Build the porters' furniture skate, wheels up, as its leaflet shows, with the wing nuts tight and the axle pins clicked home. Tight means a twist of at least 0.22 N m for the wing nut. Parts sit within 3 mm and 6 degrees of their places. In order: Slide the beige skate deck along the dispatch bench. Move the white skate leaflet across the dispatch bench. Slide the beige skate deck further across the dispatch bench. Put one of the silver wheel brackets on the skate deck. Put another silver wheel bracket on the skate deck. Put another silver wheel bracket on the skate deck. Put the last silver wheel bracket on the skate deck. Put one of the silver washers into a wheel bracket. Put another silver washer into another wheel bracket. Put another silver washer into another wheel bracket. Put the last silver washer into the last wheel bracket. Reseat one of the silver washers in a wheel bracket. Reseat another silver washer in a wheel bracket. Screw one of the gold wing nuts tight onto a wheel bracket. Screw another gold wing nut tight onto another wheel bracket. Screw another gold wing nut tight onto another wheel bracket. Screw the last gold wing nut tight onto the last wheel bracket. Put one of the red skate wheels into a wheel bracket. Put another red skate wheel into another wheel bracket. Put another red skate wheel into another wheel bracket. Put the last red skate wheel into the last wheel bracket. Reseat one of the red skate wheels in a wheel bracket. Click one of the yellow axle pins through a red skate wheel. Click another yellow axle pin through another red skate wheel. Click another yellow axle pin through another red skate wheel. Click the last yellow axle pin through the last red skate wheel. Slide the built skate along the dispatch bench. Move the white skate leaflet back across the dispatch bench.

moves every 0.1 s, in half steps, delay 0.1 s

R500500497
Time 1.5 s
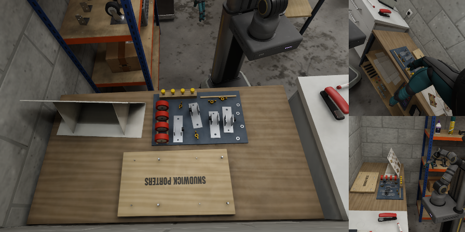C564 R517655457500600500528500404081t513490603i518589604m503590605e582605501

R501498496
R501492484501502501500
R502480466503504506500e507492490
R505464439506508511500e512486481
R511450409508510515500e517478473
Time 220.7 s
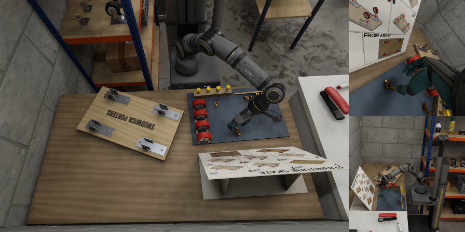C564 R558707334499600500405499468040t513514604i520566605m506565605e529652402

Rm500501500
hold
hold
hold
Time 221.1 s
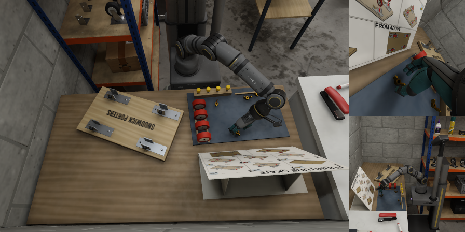C564 R560711334500600500405500468042t513512604i520567605m506566605e530653401

R498510499t500503500i500497500m500497500
R497522501500498500500t500505500i500495500m500495500
R497532501t500505500i500495500m500495500
R497534501t500505500i500495500m500495500
Rt500504500i500495500m500495500
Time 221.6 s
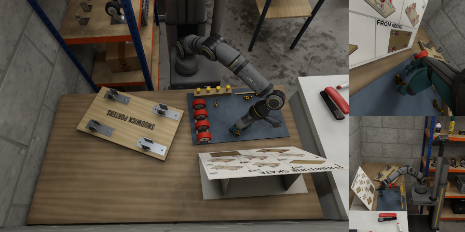C564 R560714334500600500405500468034t513516605i520562605m506562605e530653401

R499514502t500504500i500495500m500495500
Rt500504500i500495500m500494500
Rt500504500i500495500m500494500
Rt500505500i500495500m500494500
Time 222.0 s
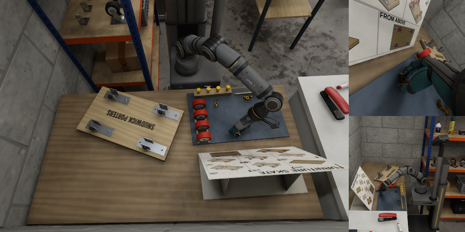C564 R560717334500600500405500467022t513521605i520556605m506555606e530654401

Rt499505500i500495500m500494500
Rt499505500i500495500m500494500
Rt500505500i500494500m500494500
Rt500501500i500494500m500499500
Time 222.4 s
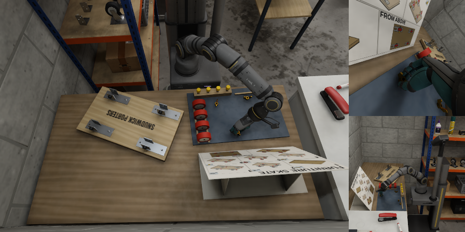C564 R560717334500600500405500467012t513526605i520550606m506549606e530654401

Rt500504498i499498499m500498498
R498500499t501509497i499498498m499496497
Rt501511497i499498498
R496494498t501509498i499497499
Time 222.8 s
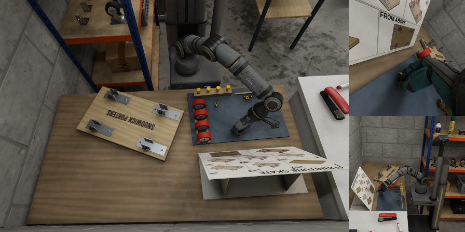C564 R560717334500600500405500467010t513526604i520549606m505547605e530654401

R490472497i499496499
R480442494500502500500
R458406489i499495498
R434382484500504500500
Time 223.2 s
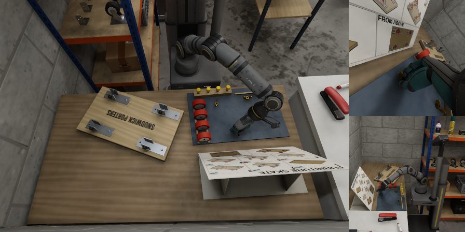C564 R559714334500600500405500468009t513527604i520549606m505547605e530653401

R400384475500506500500
R374404470500506500500
R350440462500508500500
R336468460502508501500
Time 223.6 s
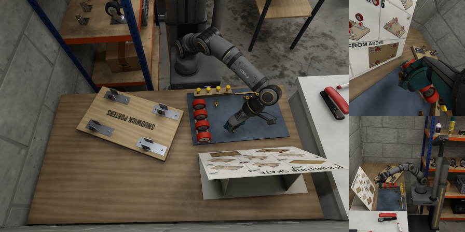C564 R544697330500600500405500470009t513527605i520549605m505547605e521646405

R330486459502510501500
R326494457500510500500t499508498m500497499
R326498457500510500500
R326500457500508500500
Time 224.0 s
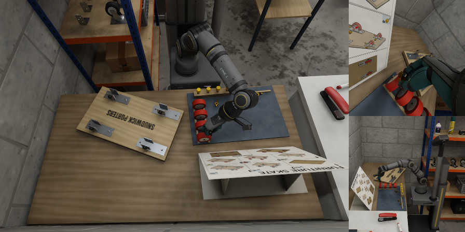C564 R522694325500600500403500474009t513527605i520549605m505547605e515643405

R325500458500508500500
R325502458499508502500e444514478
R330514459499510502500
R342532461499508502500
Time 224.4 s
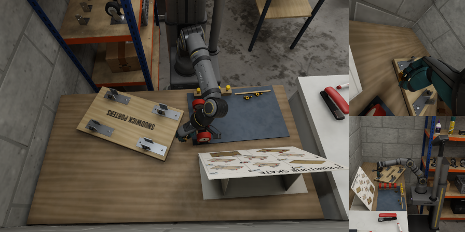C564 R493694317500600501402500479009t512527605i520549605m505548605e505645402

R378560470t501509497m500496498
R417578482500504500500t501510497i499495498m500495498
R455568490t501511496i499494498
hold
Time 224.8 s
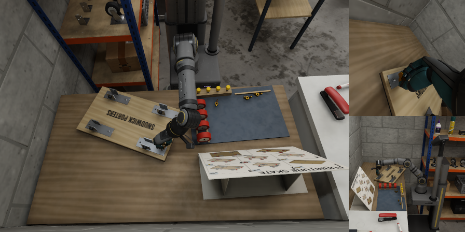C564 R476701313500600501402500482008t512528604i520549605m505548605e500648399

Rt500507498i499496499m500496499
hold
Rm500496498
hold
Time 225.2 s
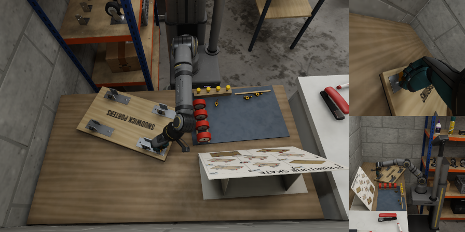C564 R473706313500600501401500483009t512527604i520549605m505548606e499649398

hold
hold
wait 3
R502506501499500502500
R502512501498500504500
